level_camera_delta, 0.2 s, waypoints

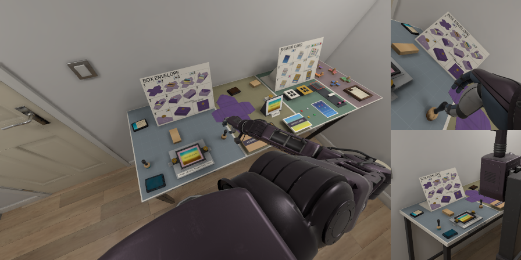R 169 576 379, -10 98 18, -47 -21 86, 33, tips 12 17 104, 20 62 105, 5 62 105, -8 34 56, -18 33 50. Base. Head -29 57. Camera 712, 0 84 54, 100 0 0

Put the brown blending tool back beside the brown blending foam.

R495486469516498509499t500500500i500500500m500500500r500500499l500500500 B500500500
